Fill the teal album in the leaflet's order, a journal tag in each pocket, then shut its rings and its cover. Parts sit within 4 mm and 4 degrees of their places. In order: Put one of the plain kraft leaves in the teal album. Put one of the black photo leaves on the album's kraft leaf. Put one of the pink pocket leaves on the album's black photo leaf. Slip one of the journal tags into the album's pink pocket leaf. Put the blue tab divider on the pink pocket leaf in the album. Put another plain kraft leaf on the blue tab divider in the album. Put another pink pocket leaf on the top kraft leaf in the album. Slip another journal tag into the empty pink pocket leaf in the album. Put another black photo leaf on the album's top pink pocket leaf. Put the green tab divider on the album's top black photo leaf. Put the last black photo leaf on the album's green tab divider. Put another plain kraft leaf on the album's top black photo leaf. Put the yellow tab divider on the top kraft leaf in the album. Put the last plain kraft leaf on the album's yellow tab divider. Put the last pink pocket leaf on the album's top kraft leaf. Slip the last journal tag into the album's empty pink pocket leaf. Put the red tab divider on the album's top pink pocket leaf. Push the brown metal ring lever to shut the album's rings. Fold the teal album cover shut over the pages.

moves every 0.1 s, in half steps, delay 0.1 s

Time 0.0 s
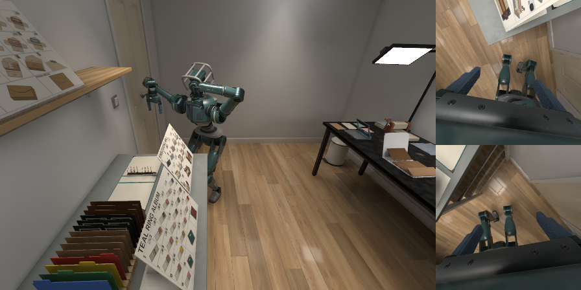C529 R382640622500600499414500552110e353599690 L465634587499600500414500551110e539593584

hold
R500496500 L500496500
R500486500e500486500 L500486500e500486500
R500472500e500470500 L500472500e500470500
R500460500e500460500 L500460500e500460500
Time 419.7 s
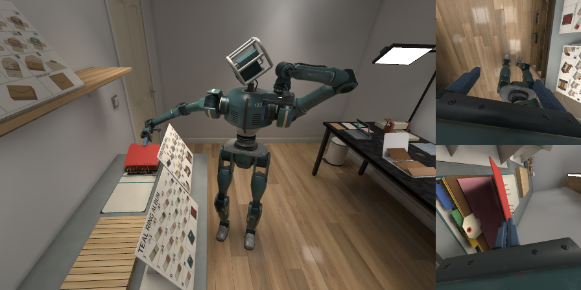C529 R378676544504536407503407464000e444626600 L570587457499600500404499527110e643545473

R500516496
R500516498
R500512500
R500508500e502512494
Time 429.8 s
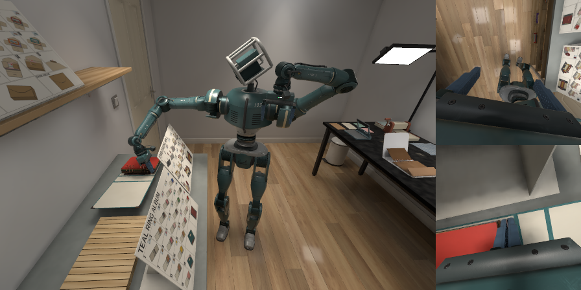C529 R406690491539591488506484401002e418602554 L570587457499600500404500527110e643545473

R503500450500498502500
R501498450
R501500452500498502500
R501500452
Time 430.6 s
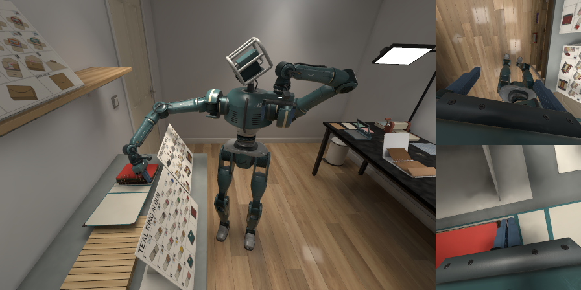C529 R408692471538592490506487401002e419605534 L570587457499600500404500527110e643545473

R503502460500498502500
R503502460502498500500
R502502464502498500500
R500506470502498502500
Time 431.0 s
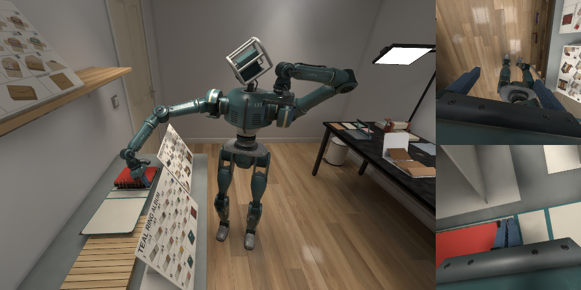C529 R408693463538592493506490401002e422608524 L570587457499600500404500527110e643545473

R500508476504498502500
R501510484506498502500
R503512490508498501500
R500512494506498500500
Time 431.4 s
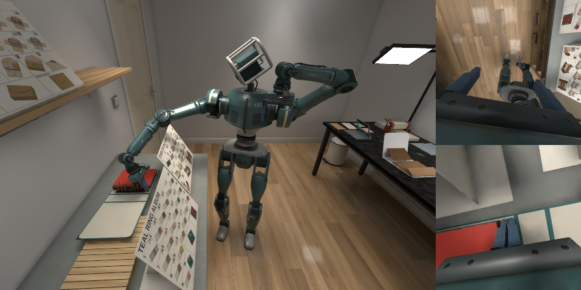C529 R408696459537593497506495400002e426612516 L570587457499600500404500527110e643545473

R502510496506498498500
R502508498
R502504498502498500500
hold
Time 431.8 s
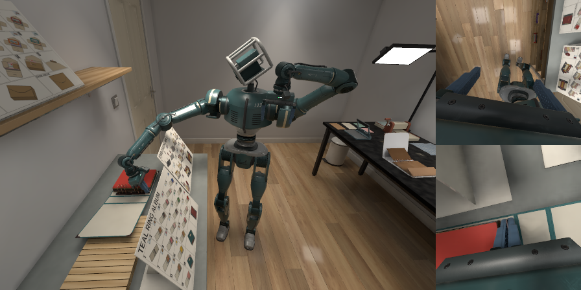C529 R408698458537593501506498400002e428614512 L570587457499600500404500527110e643545473

hold
hold
R500500500502500498511
hold
hold
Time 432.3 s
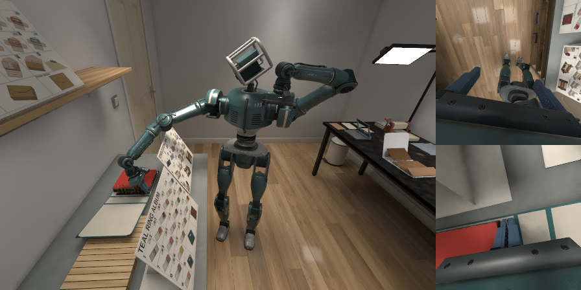C529 R408698458537593502506499400011e429615511 L570587457499600500404499527110e643545473

hold
R500498502
R500490502
R500474500
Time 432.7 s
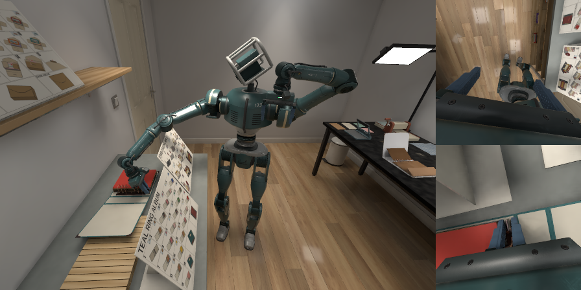C529 R408698458538593502506499400013e429614512 L570587457499600500404499527110e643545473

R500456500
R500436500
R500422500
R496418508504502502500
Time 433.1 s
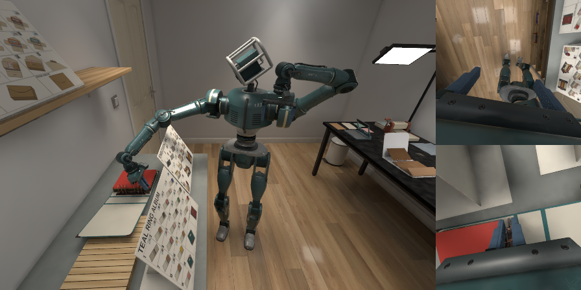C529 R408687458537593502506499400013e425606517 L570587457499600500404499527110e643545473

R489422521508506504500
R475436543515514509500e484452537
R462454564525522516500
R451466581531528520500
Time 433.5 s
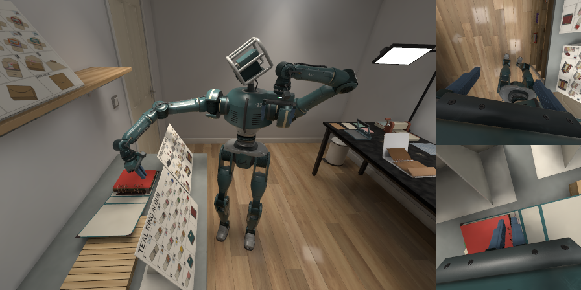C529 R404672465532594507498508400013e421596525 L570587457499600500404499527110e643544473

R446476591533530524500
R444476595532532528500e489490553
R444476595532532530500
R442478595530532530500
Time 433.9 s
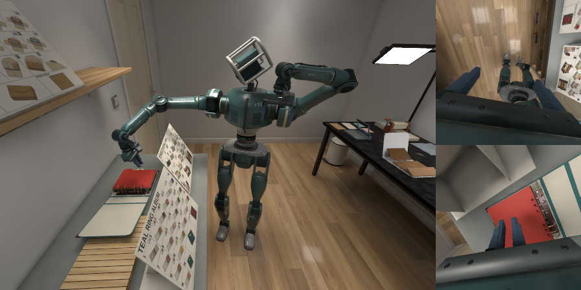C529 R393666484517596523472527408013e419593536 L570587457499600500404499527110e643545473

R444482595528530532500
R444490595526530534500
R444500595526530538500
R444510595524530540500
